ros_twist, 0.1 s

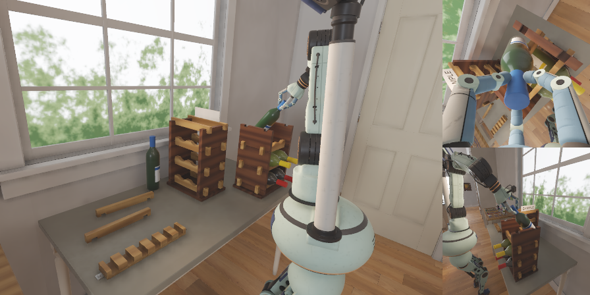R 233 -537 492, 60 -17 -78, -76 20 -62, 23, tips 0 -17 142, 15 12 145, -19 13 146. Base. Camera -57 853 663, 40 -87 -30, -90 -44 7

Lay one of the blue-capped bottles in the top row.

twist: {linear: {x: -0.121, y: 0.038, z: -0.102}, angular: {x: -0.10, y: -0.35, z: -0.01}}
gripper: {position: 0.008}
thumb: {thumb_x: 0.000, thumb_y: 0.000, thumb_z: 0.000}
index: {index_x: 0.000, index_y: 0.000, index_z: 0.000}
middle: {middle_x: 0.000, middle_y: 0.000, middle_z: 0.000}
cmd_vel: {linear: {x: 0.000, y: 0.000}, angular: {z: 0.00}}
